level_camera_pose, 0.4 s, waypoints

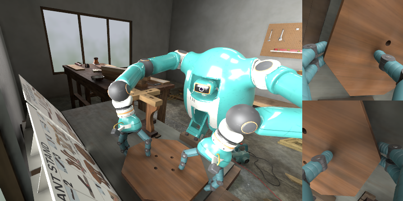R -29 379 445, 30 94 -15, -85 34 41, 69, tips 0 -42 146, 12 45 147, -12 45 147. L 158 381 354, -30 94 15, -84 -34 42, 73, tips 0 44 146, 12 -46 147, -12 -46 146. Base. Camera 1248, 2 36 93, 100 -5 0
R493595361530594485415534541069t500500500i500500500m500500500 L539595338470594515416466542073t500500500i500500500m500500500 B500500500

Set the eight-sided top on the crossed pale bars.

R493590361530594485415533541057t500498500i500496500m500494500 L539590339470594515416466542050t500485498i500510500m500510500
